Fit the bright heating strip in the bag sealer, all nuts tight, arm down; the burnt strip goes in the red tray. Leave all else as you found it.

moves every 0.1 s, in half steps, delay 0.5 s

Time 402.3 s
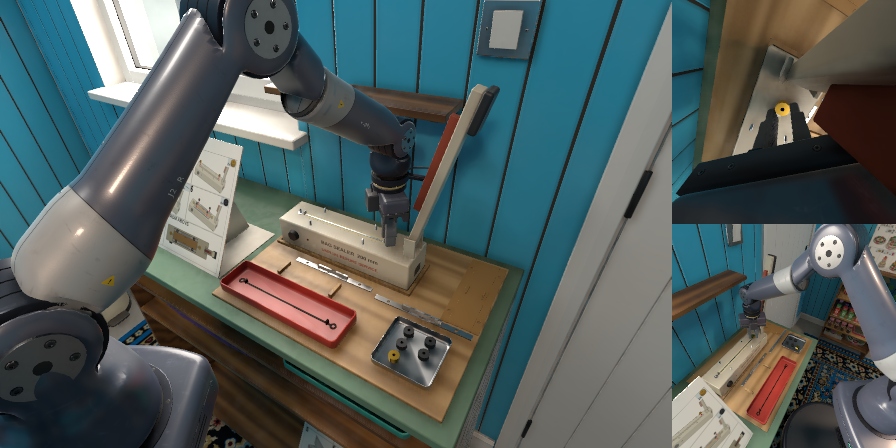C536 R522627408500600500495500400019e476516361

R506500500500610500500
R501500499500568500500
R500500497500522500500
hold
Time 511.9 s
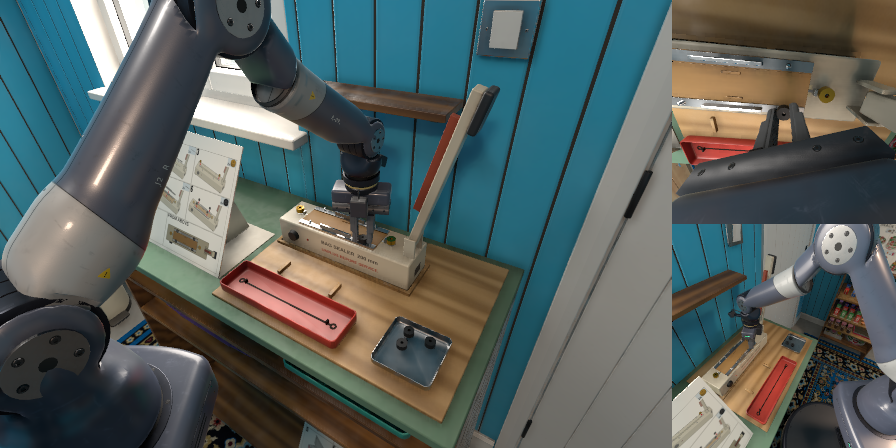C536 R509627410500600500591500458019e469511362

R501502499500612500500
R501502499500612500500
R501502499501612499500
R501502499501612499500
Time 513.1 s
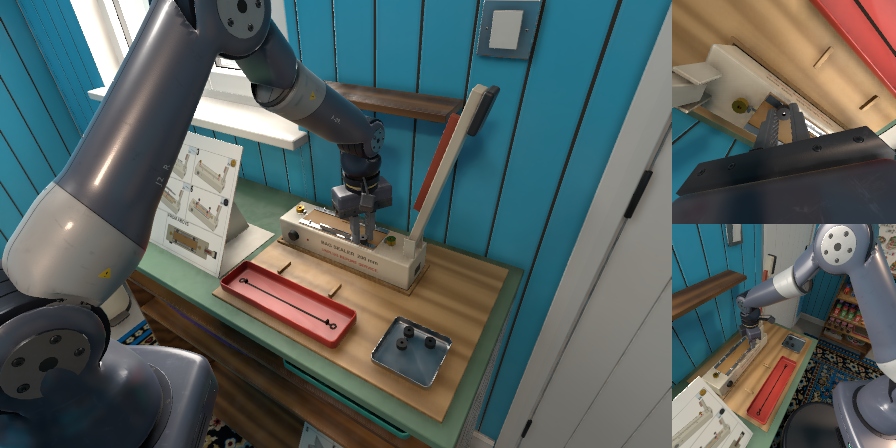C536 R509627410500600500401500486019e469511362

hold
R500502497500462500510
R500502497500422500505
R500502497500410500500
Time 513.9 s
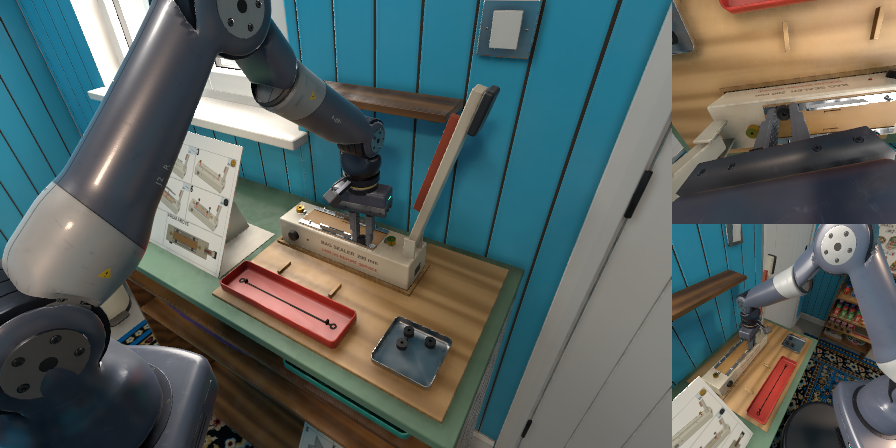C536 R509627410500600500404500527024e469511362

R499502499500410500500
R499500499501410499500
R499500499501414499500
R499502499500448500500
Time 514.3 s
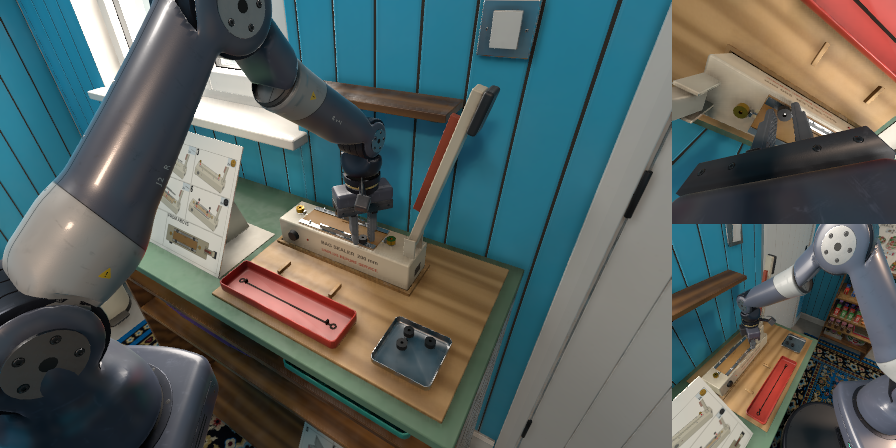C536 R509627410500600500409500459023e469511362

R499502499500482500500
hold
hold
R499502499500538500487
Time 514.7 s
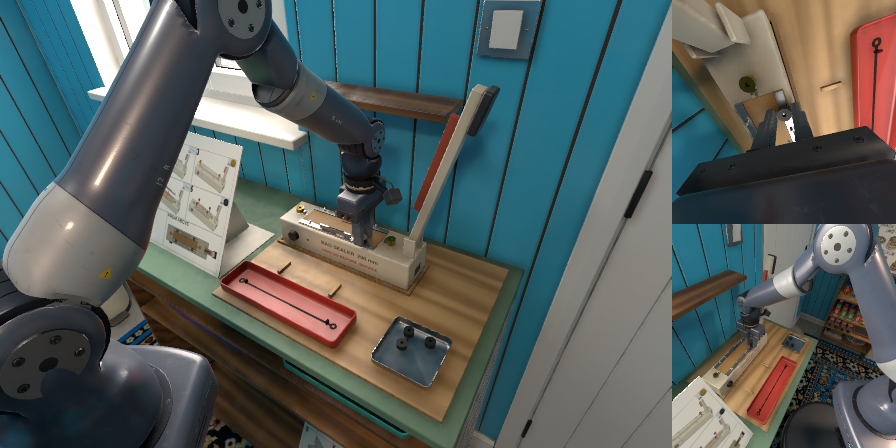C536 R509627410500600500455500411023e469511362

R499502499500576500500
R500500497499590501500
R500500497500590500500
R500500497500592500500
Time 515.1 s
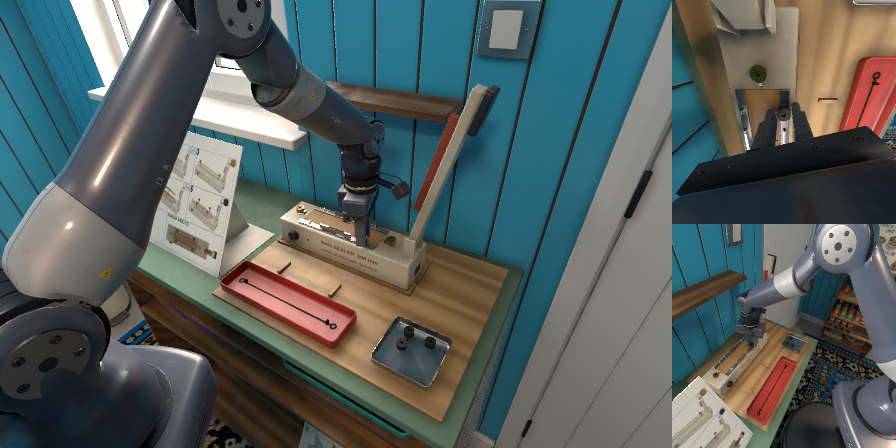C536 R509627410500600500470500405023e469511362

R500500497500586500500
R499500499500484500500
hold
hold
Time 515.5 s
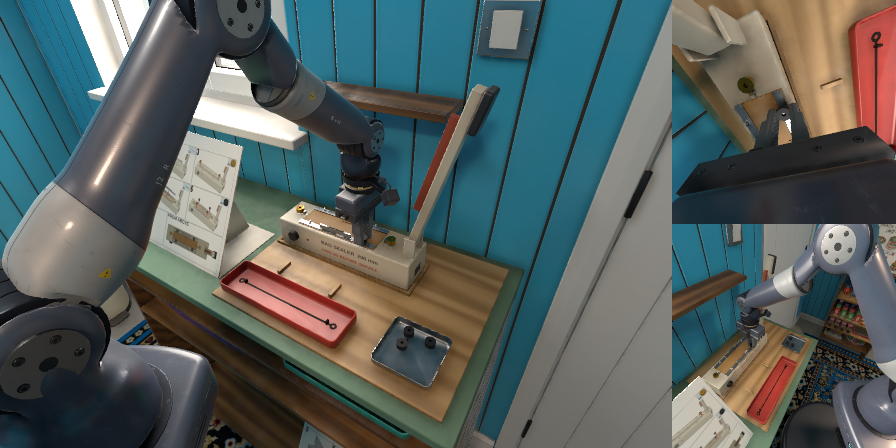C536 R509627410500600500424500434018e469511362

hold
R499500499500498500504
R499500499500500500510
hold
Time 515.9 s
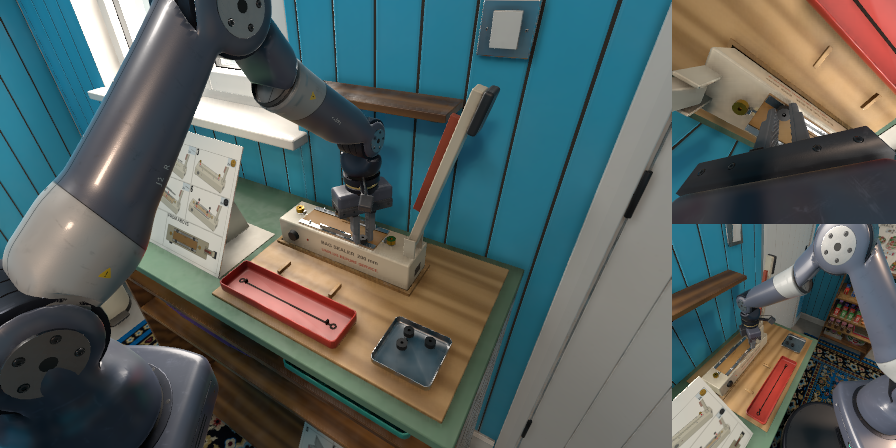C536 R509627410500600500413500451018e469511362

hold
hold
hold
R499490499
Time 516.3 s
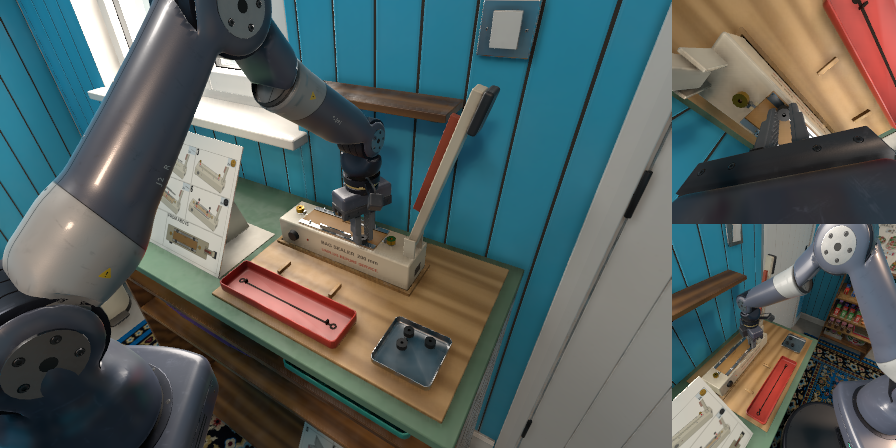C536 R509627410500600500413500450022e469511362

R500478497500496500500
R503472486500486500500
R508476471501472499500
R512492448500450500500
R518510428500430500500
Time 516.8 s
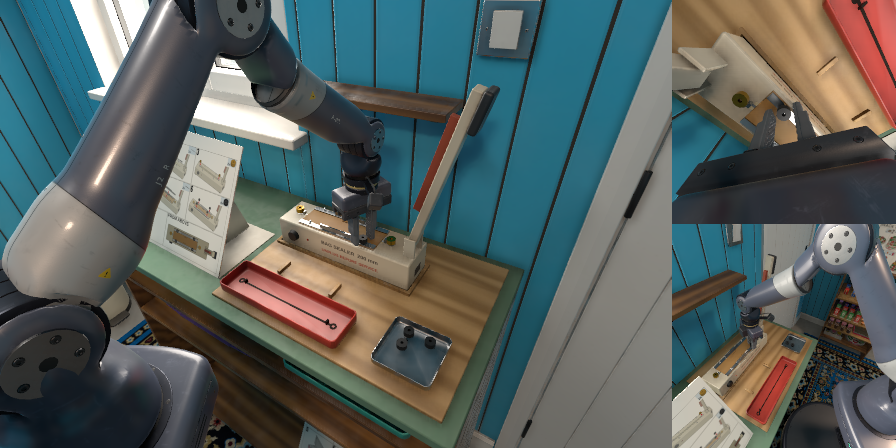C536 R509626410500600500413500450028e469510362

R520526416500414500500
R521534414500404500500
R520538416500398500500
R520538416500396500500
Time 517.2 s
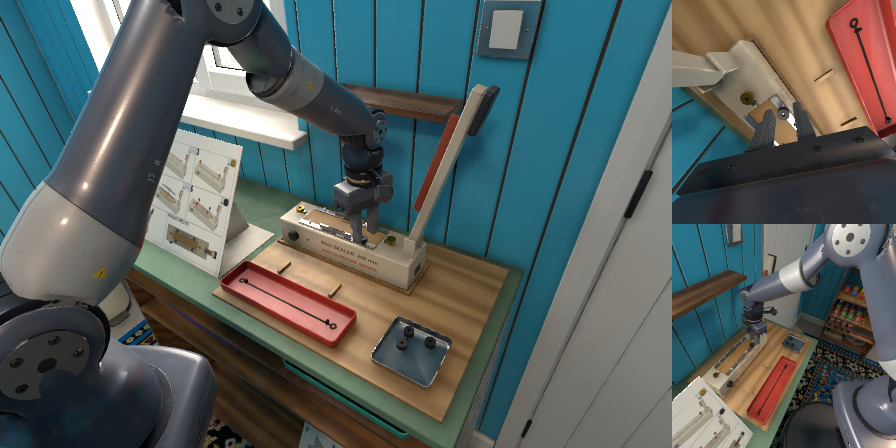C536 R511621403500600500427500432028e468506357

R520538416499396499500
R521538414499398499500
R521538417500408500500
R518536423500418500500
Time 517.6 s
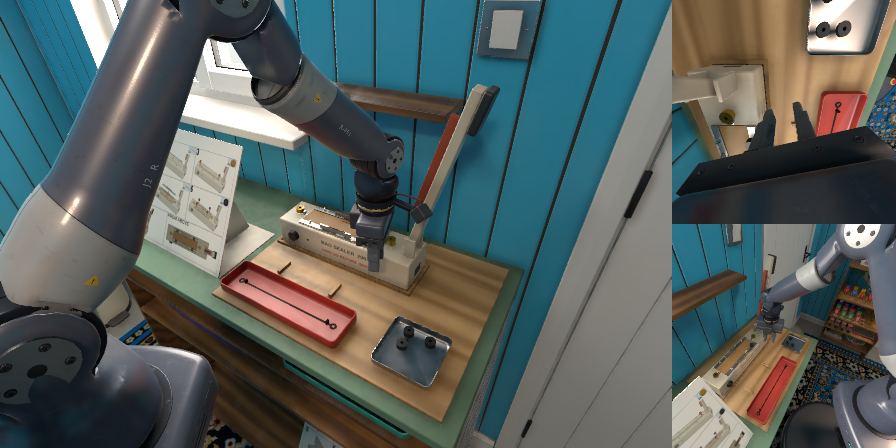C536 R516628385500600501489501401028e474505350

R513530438499438499500
R510520455499462499500
R505510476499482499500
hold
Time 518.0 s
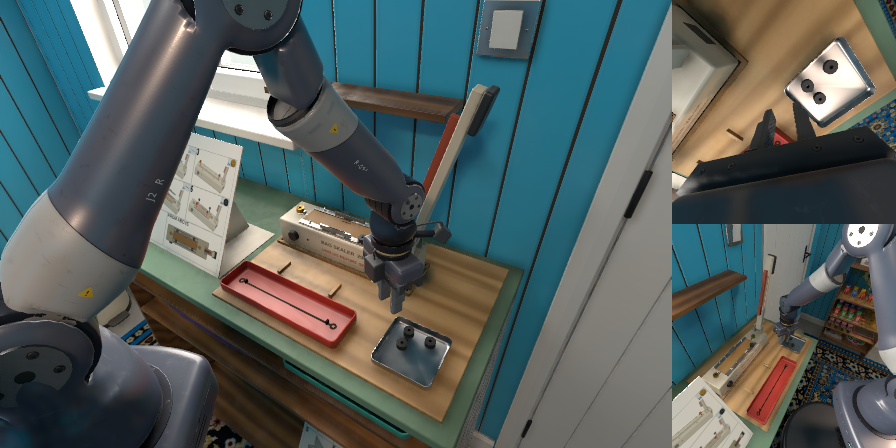C536 R520636366499600501560501420028e481507343

R499502501500498500500
hold
hold
hold
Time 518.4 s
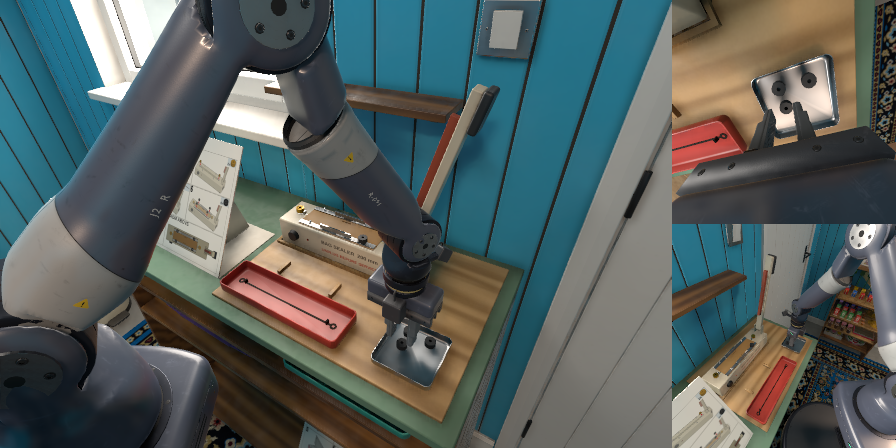C536 R523640356500600500583501444028e485509338

hold
hold
R499502501
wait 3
R499512499
R500522497499500499500
R501522499
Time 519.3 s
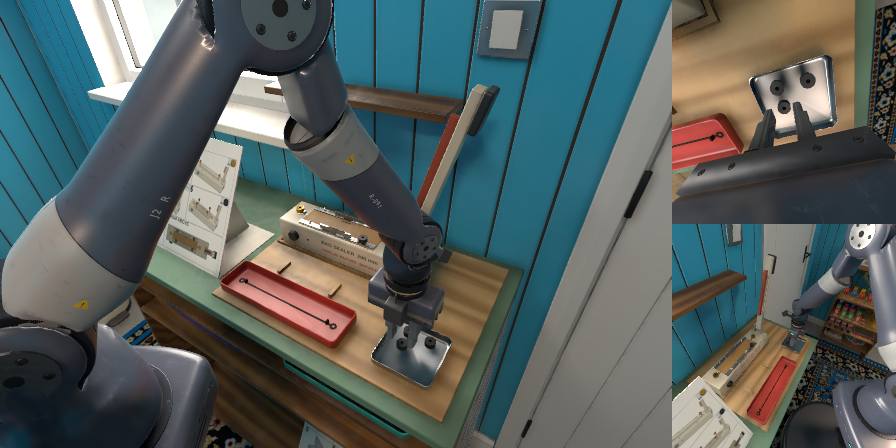C536 R523641356500600500583501444028e485509338

R500518500
hold
hold
hold
R500502500500500500488
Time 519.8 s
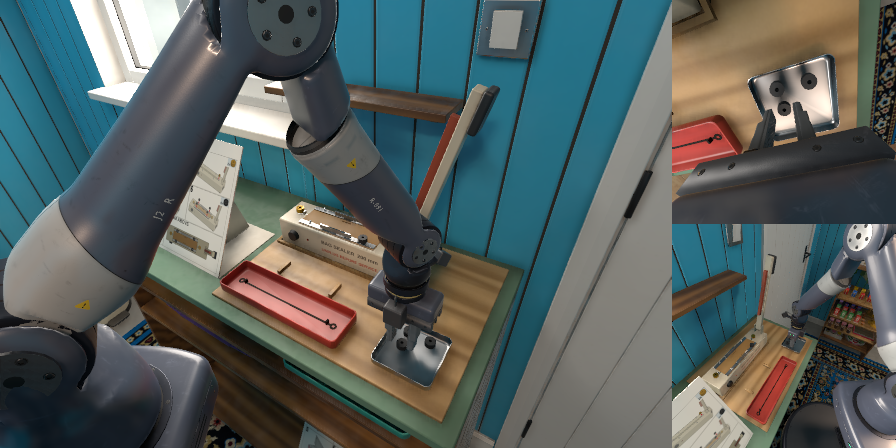C536 R523643356500600500583500444028e487511339

hold
hold
hold
R497492500
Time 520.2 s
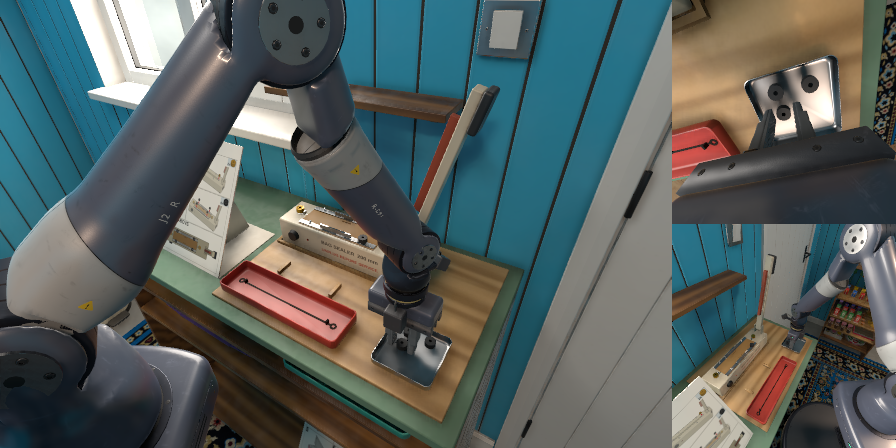C536 R523645356500600500583500444028e488512340

R497476500
R496460501500492500500
R493450507500476500500
R485448519500460500500
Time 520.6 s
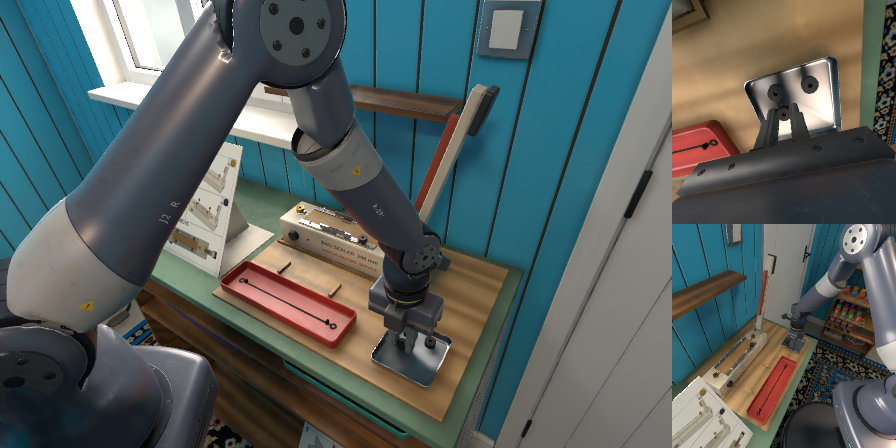C536 R523645356500600500583500444018e488512340

R476452533500450500500
R466458548500440500500
R455466564500424500500
R449474572500414500500
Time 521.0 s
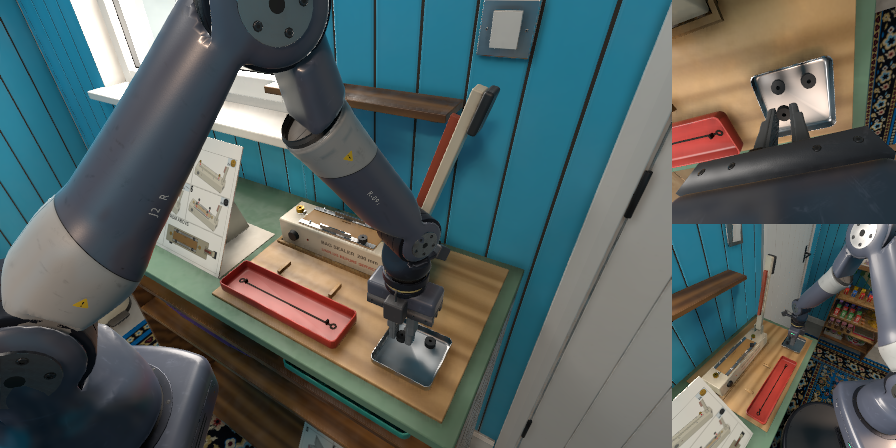C536 R522637357500600500588500452018e483506338

R448480576499408501500
R455484578500408500500
R462488579501410501500
R473488577501412501500
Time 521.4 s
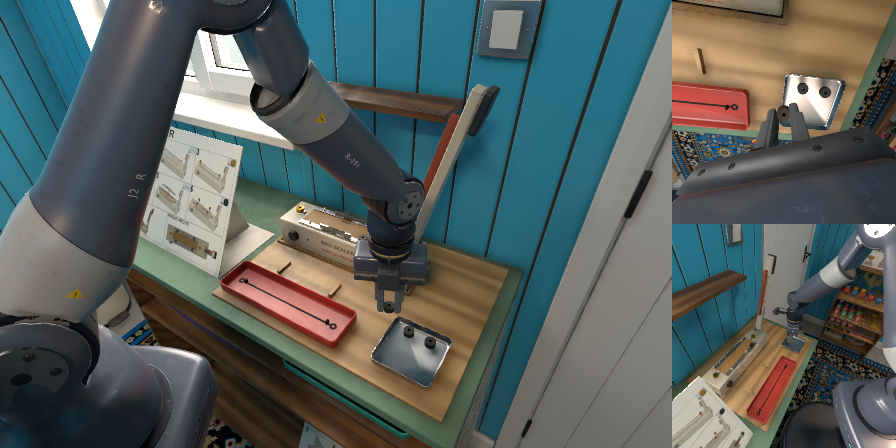C536 R515627368501600500600499497018e474500341

R486488576500416500500
R500488574500422500500
R514490574500422500500
R527490573501422501500
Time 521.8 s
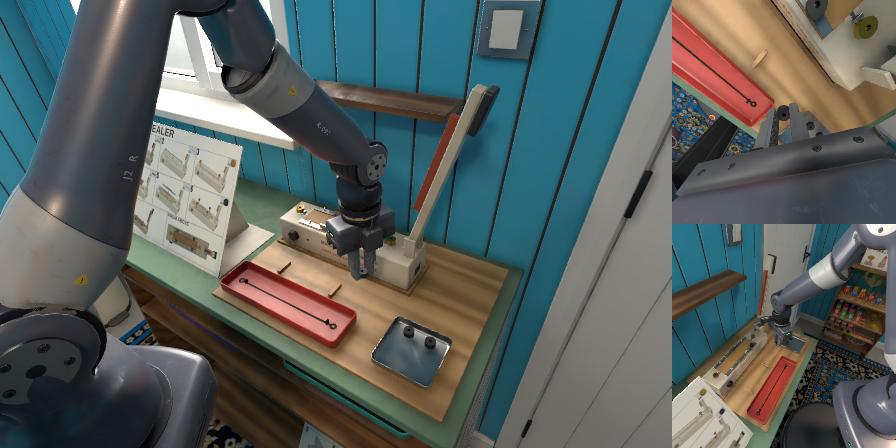C536 R505623385500600500578500562018e466499349

R540490575501422501500
R546496572503426497500
R543506564507436493500
R534518548507450493500
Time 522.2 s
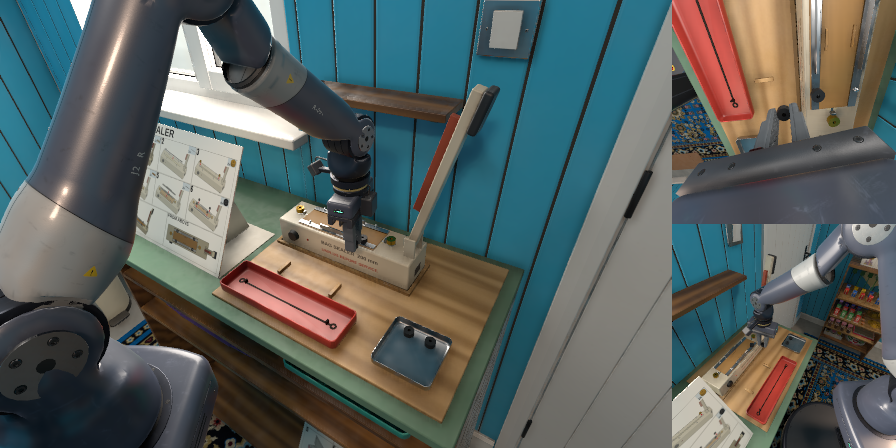C536 R505620402500600499527501596018e465503356

R522528529504466496500
R509524513501480499500
R503512503501492499500
hold
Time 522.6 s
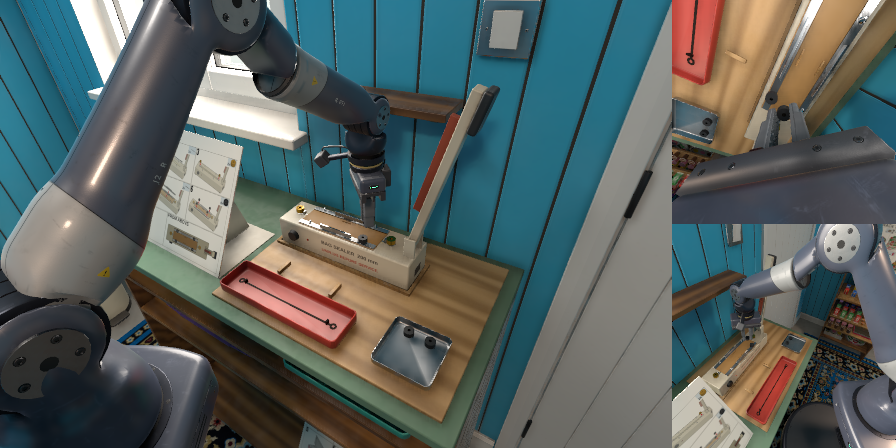C536 R514619418502600502472499596018e469512363

hold
hold
hold
hold
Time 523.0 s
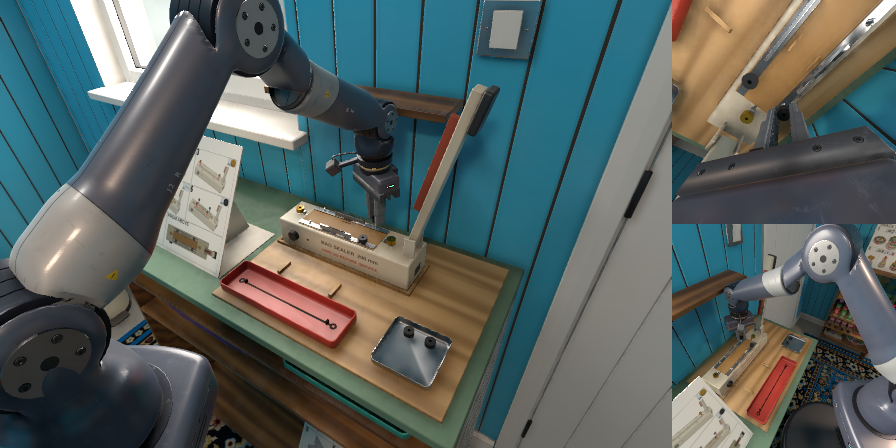C536 R517623422503600504456498590018e471517366

hold
R499500496
hold
R499500499
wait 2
R499506499
R500508497
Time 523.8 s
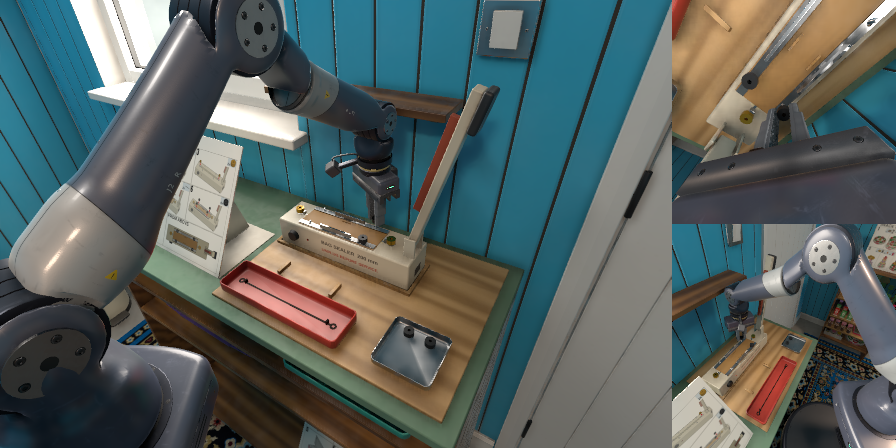C536 R517623422503600504456498590018e471516366

R500510497
R499510499
R499512499
R499512499
hold
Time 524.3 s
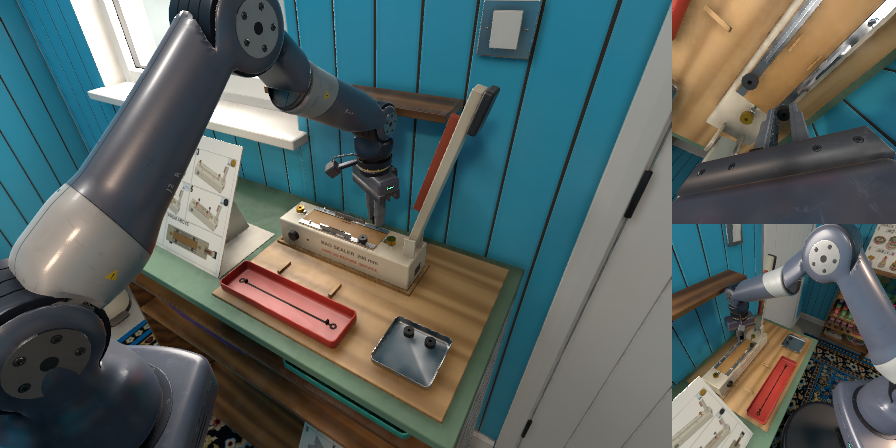C536 R517624422503600504456498590018e471517366

hold
R500504497501516501500
R500504497501540501500
R500504497503570503500
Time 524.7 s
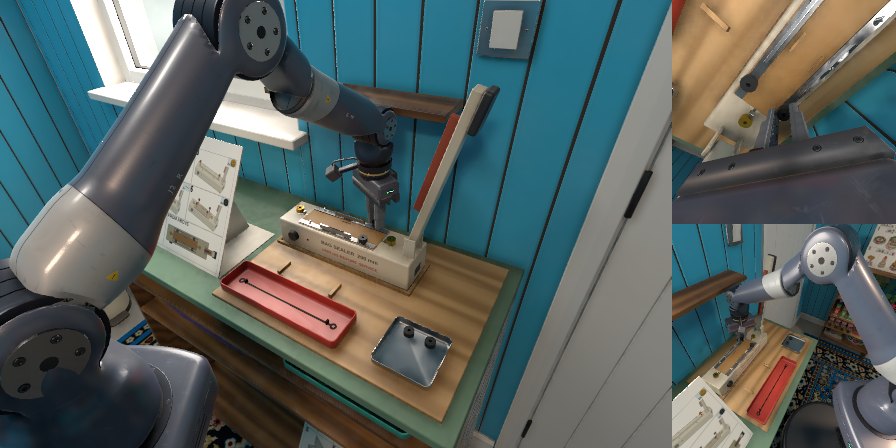C536 R517626422503600504456498590018e472518367

R500504497504594504500
R500502497503606506500
R500502497503610506500
R500502497504608504500
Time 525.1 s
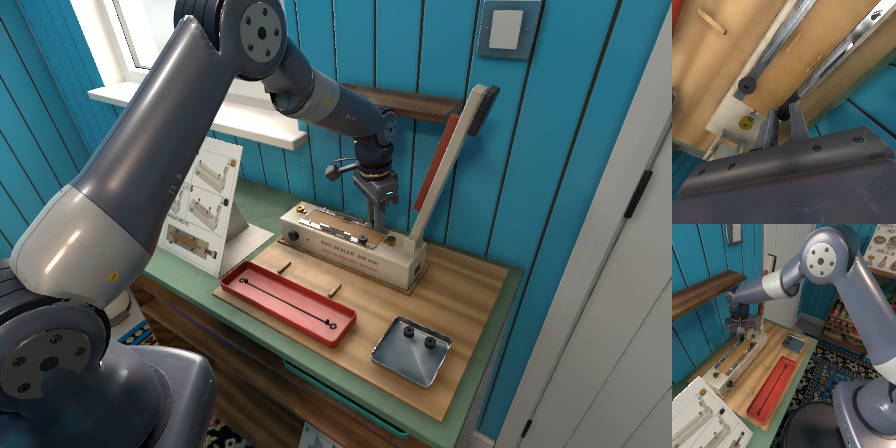C536 R517626422503600504469497595018e472518367

R500502497504608504500
R500502497504608504500
R500502497504608504500
R500502497504608504500
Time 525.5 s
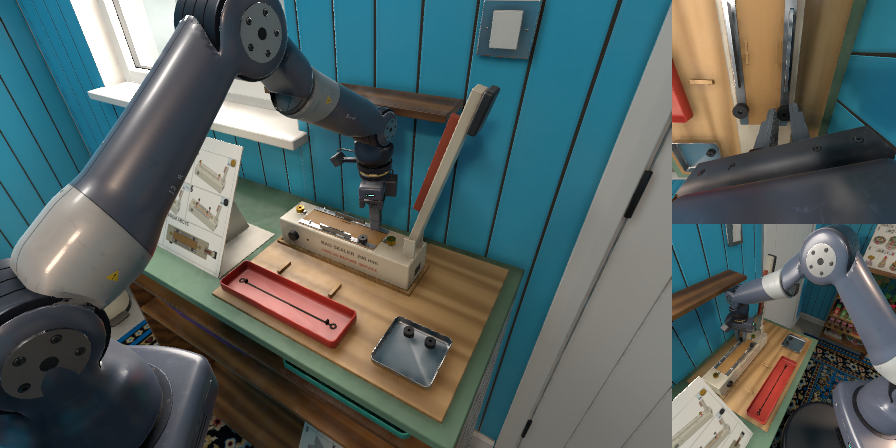C536 R517626422503600504544495590018e472518367

R500502497503608506500
R500502497503608506500
R500502497503608503500
R501502499503608503500
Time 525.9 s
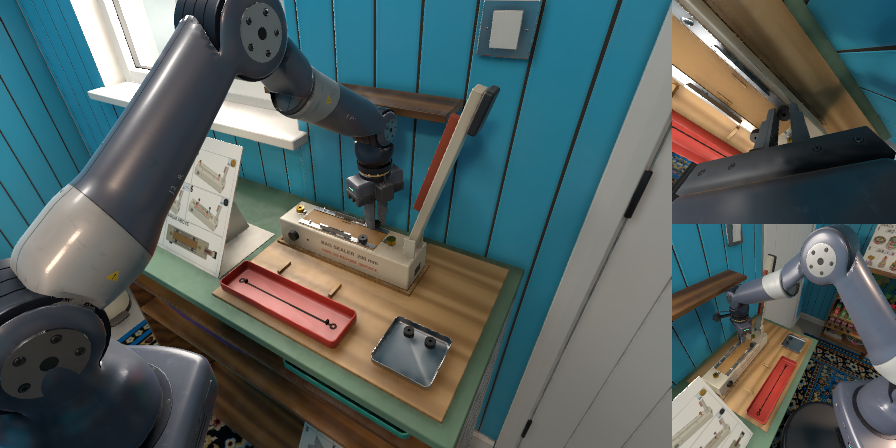C536 R517626422503600504596496528018e472518367

R501502499504608504500
R501502499504610504500
R501502499504608504500
R501502499504608504500
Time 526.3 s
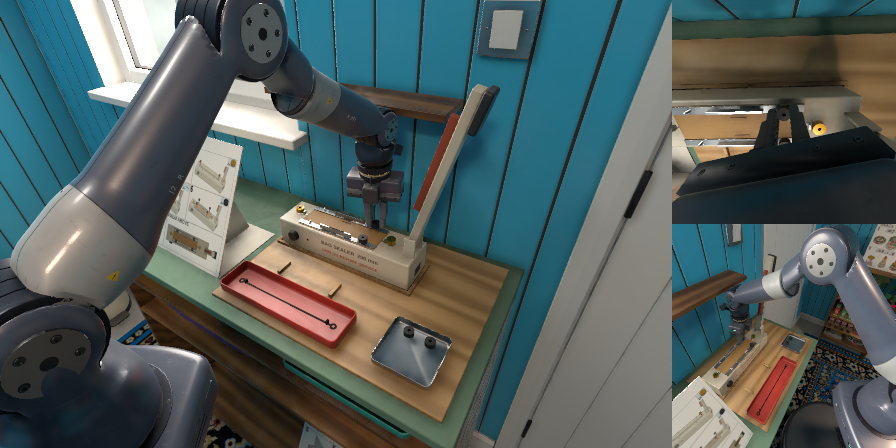C536 R517626422503600504586499449018e472518367

R501500499504608504500
R500500497504608504500
R500500497504608504500
R500500497504608504500
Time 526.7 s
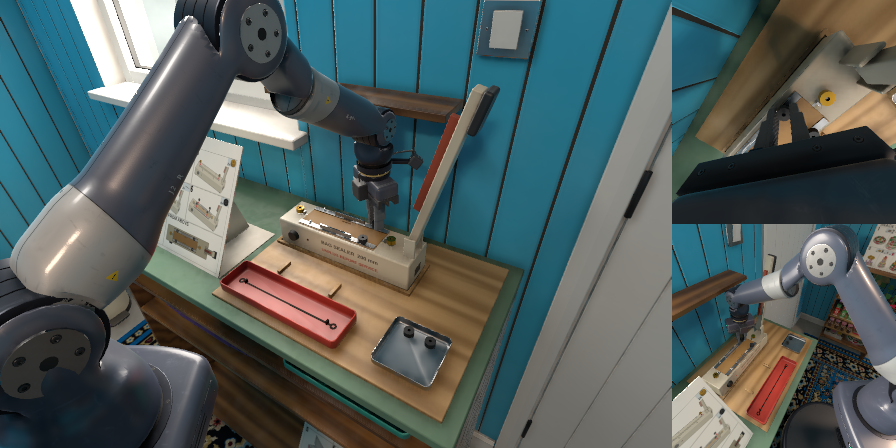C536 R517626422503600504520503402018e472518367

R500500497506600503500
R500500497504562502500
R500500497501520501500
hold
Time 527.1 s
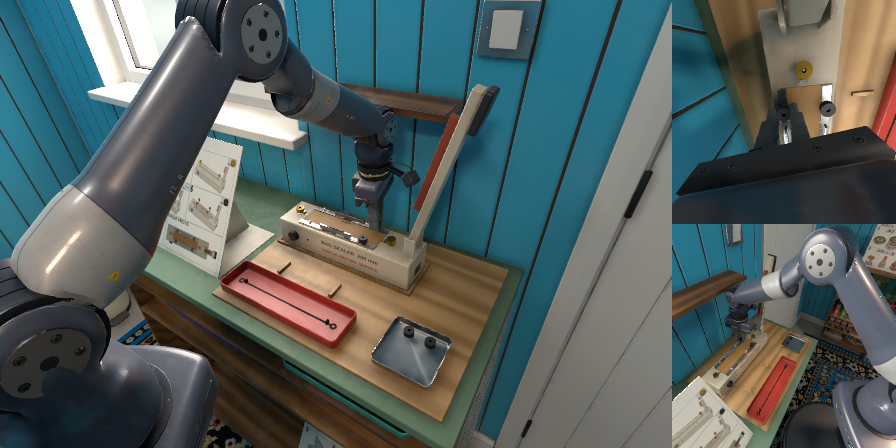C536 R517626422503600503441504419018e472518367

hold
R500500497500482497506
R500500497499460496500
R500500497499428496500
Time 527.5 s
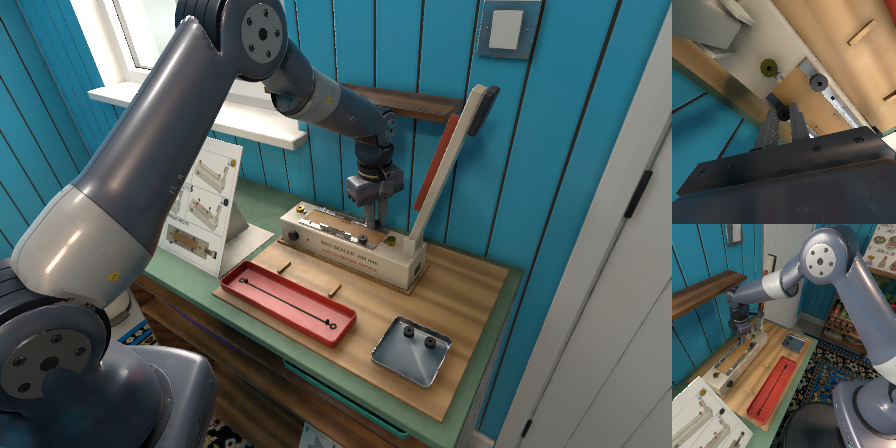C536 R517626422502600504410504456018e472518367

R499500499497404497500
R499500499496394496500
R499502499497392494500
R499502499499392496500
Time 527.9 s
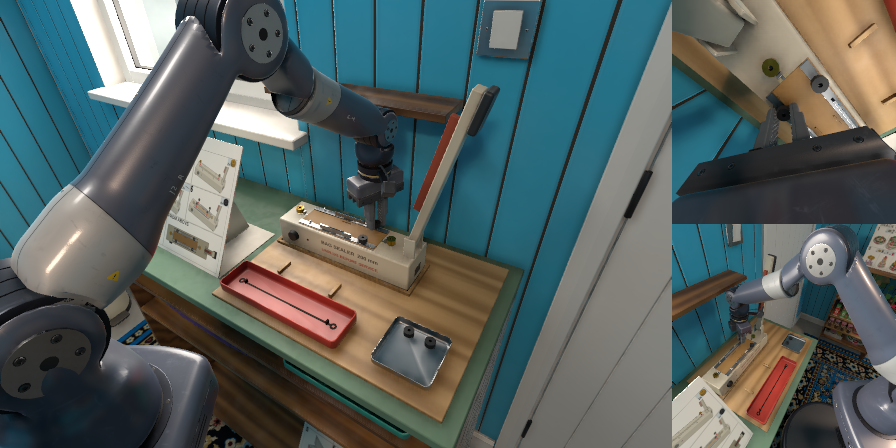C536 R517626421503600504418505444024e472518367

R499500499496390496500
R500500500497392494500
R500502500499394496500
R499500499496394496500
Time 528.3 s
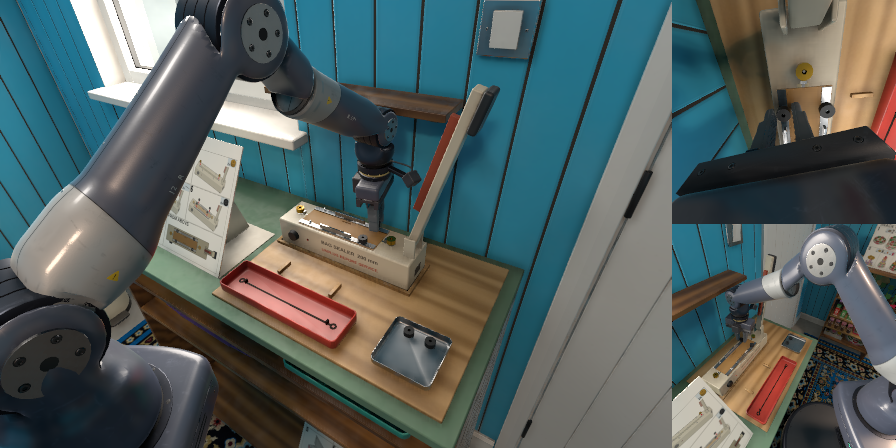C536 R517626421503600504480504402024e472518367

R499500499496392496500
R499500499496390496500
R500502497497394494500
R499502499499394496500
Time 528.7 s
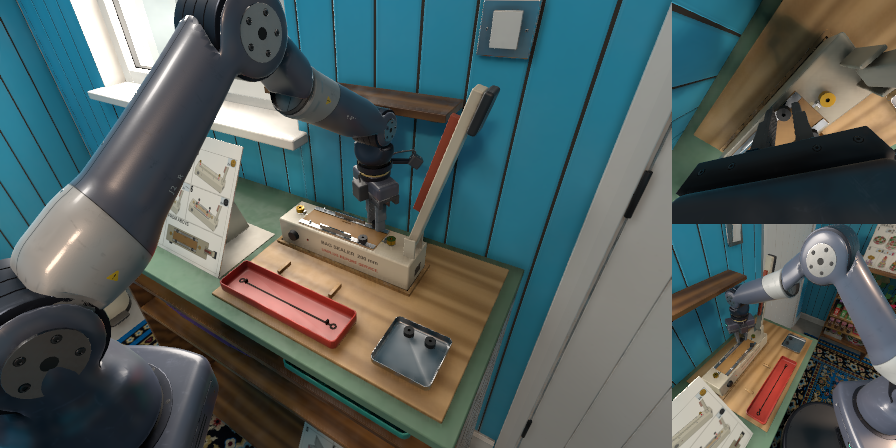C536 R517626422503600504560502420024e472518367

R499500499496392496500
R499500499497392494500
R499500499497392494500
R500500497496392496500
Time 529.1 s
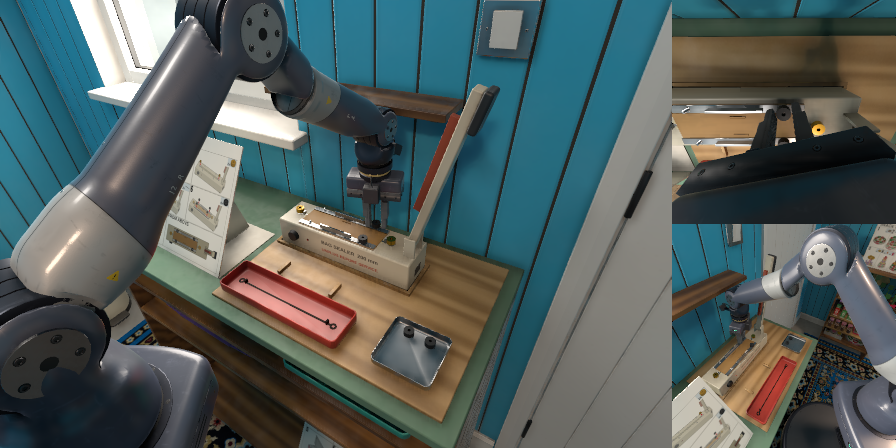C536 R517626422503600504599497489024e472518367

R499502499496392496500
R499502499499392496500
R499500499499394496500
R500500497497392494500
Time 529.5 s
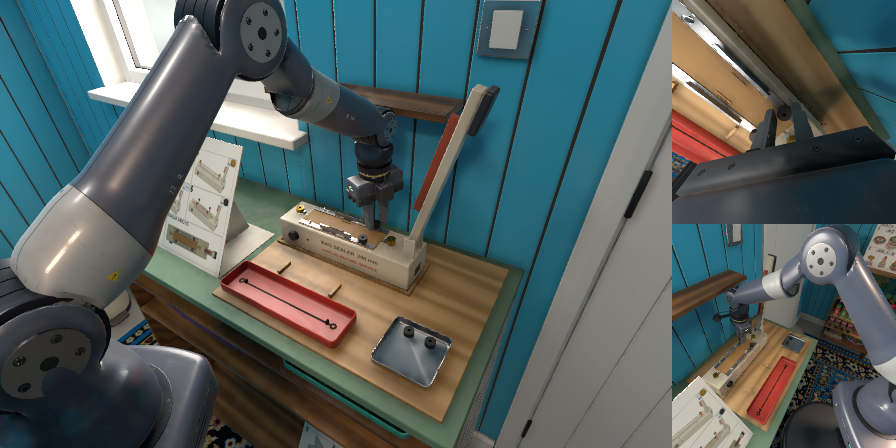C536 R517626422503600504575495566024e472518367

R499502499497400494500
R499502499497440497500
R500500500499478499500
hold
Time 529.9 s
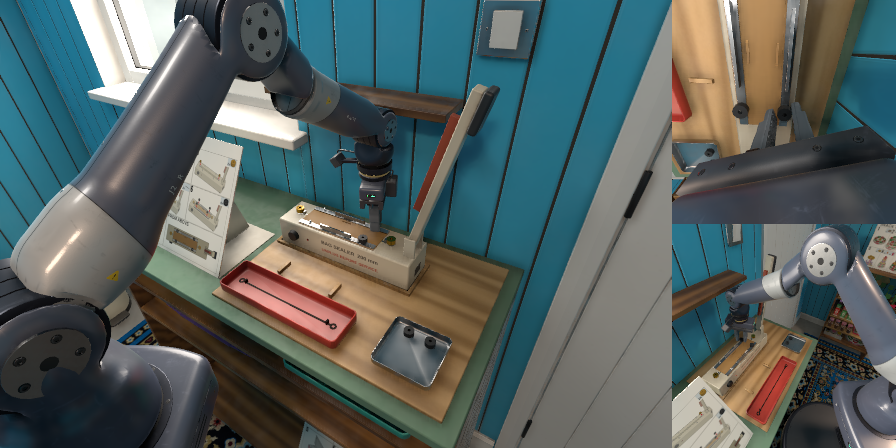C536 R517626422503600504502495600024e472518367

hold
R499502499501520501491
R499502499503542503500
R500500497503570503500
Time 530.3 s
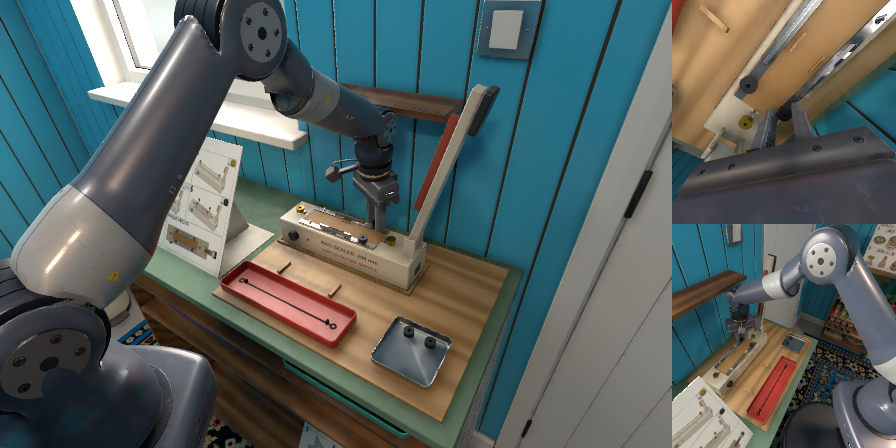C536 R517626422503600504455498589024e472518367

R500500497503594503500
R500500497504606504500
R500500497504608504500
R500500497504608504500
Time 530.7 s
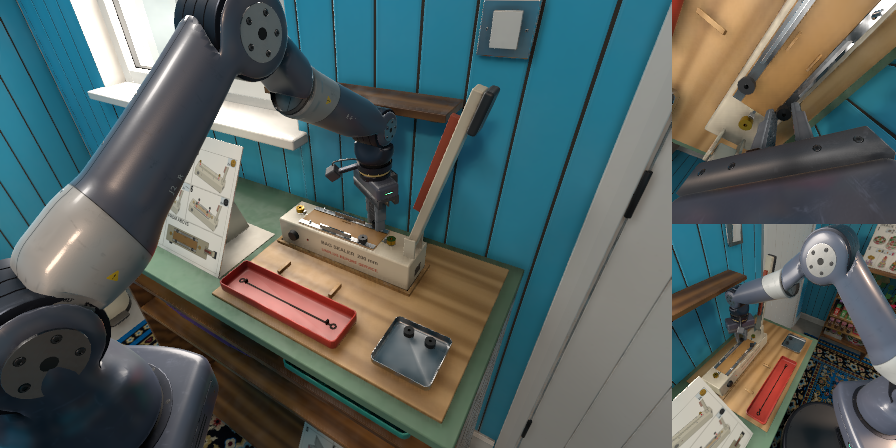C536 R517626422503600504469497595019e472518367

R499500499503608506500
R499500499503608506500
R499500499504608504500
R499500499504610504500
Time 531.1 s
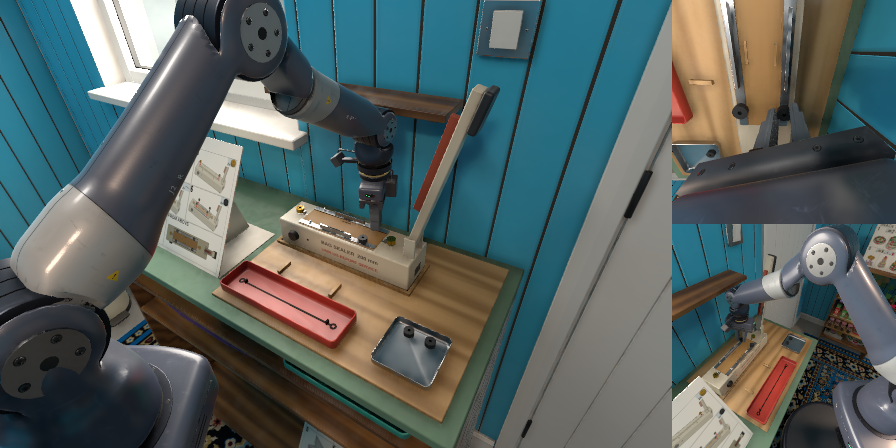C536 R517626422503600504544495590018e472518367

R500500497504608504500
R500500497503608506500
R500500497503608506500
R500500497504608504500
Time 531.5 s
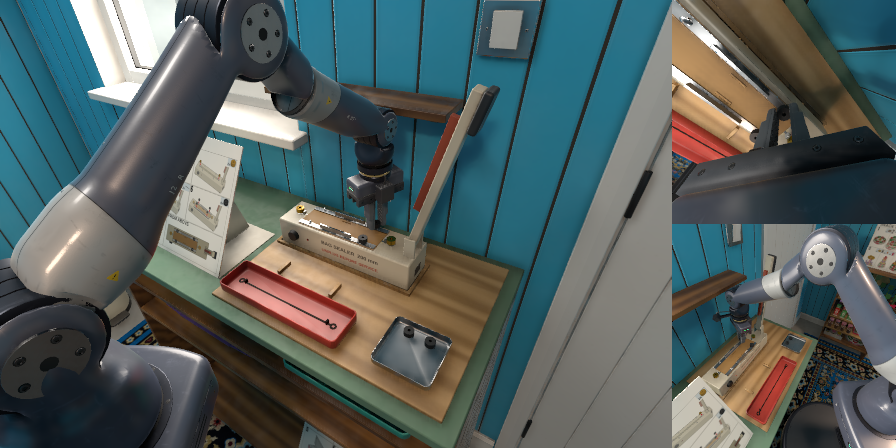C536 R517626422503600504596496528018e472518367

R500500497504610504500
R500500497504606504500
R500500497504608504500
R500500497504610504500
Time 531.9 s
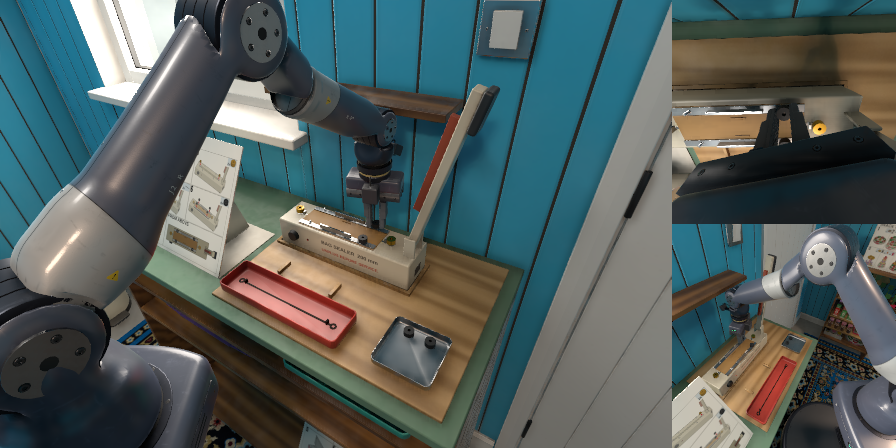C536 R517626422503600504586500449018e472518367

R500500497504608504500
R500500497504608504500
R500500497504608504500
R500500497504608504500
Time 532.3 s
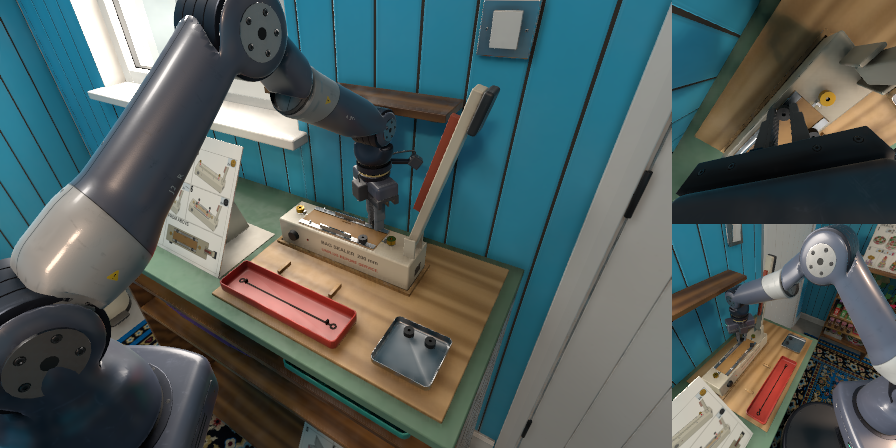C536 R517626422503600504520503402018e472518367

R500500497504600504500
R500500497503564503500
hold
hold
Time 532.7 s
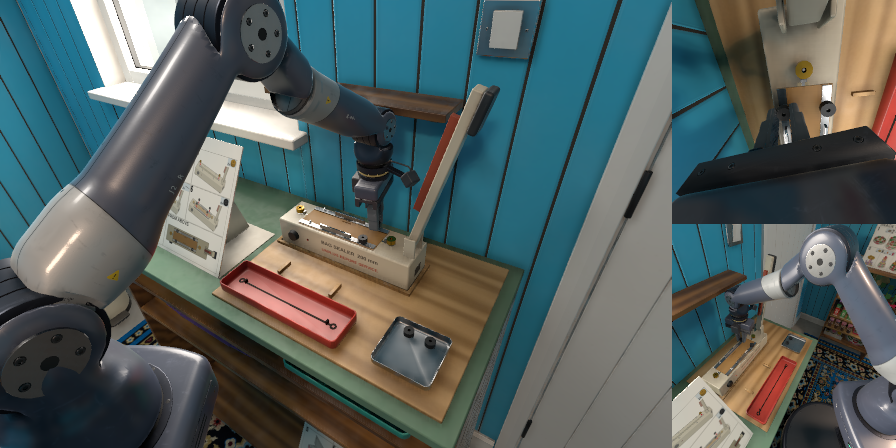C536 R517626422503600503442504419018e472518367

hold
R500500497501482499506
R500500497500460497500
R500500497499430496500
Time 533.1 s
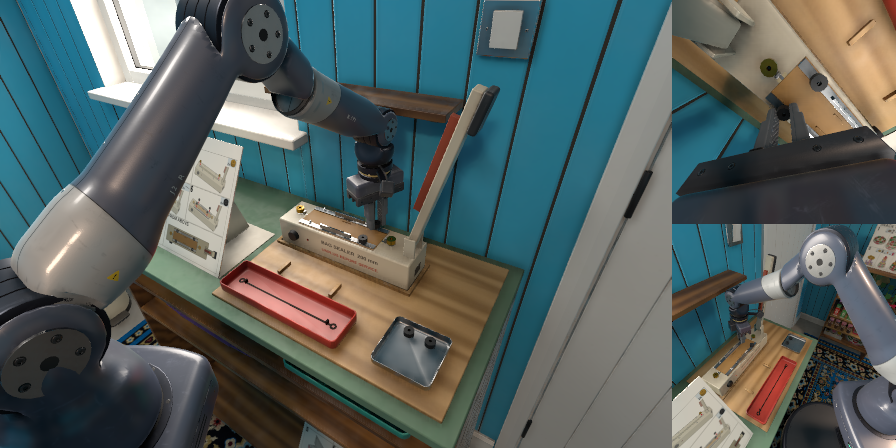C536 R517626422502600504410504456018e472518367

R499502499496404496500
R499502499496392496500
R499502499497392497500
R499500499499392496500
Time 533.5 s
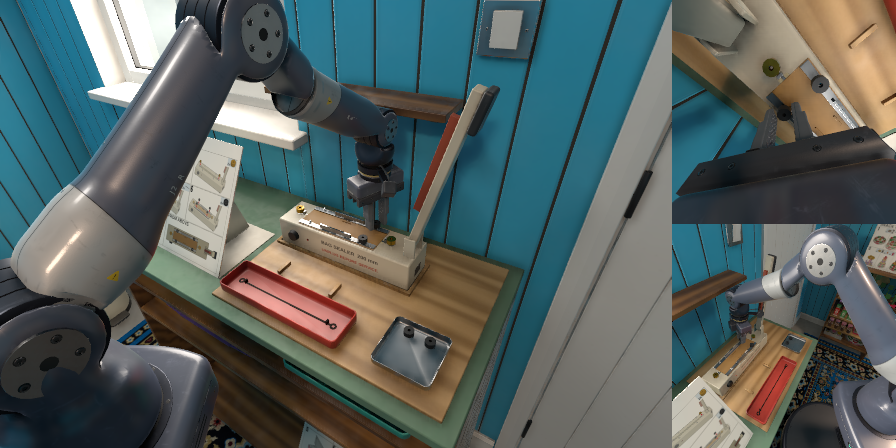C536 R518626421503600504417504444024e472518367

R499500499497392494500
R499500499497390494500
R499502499496390496500
R499502499496394496500
